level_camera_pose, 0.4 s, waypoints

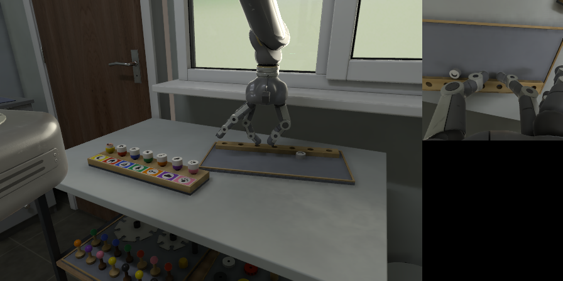R 147 281 767, -1 100 0, -97 0 26, 15, tips 0 -20 176, 30 124 157, 0 18 178, -30 124 157. Base. Camera 351, -1 35 94, 100 2 0
R537570442499600500403500526015t500500500i500500500m500500500r500500500 B500500500

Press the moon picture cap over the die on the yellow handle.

R563574440500600500403500526016
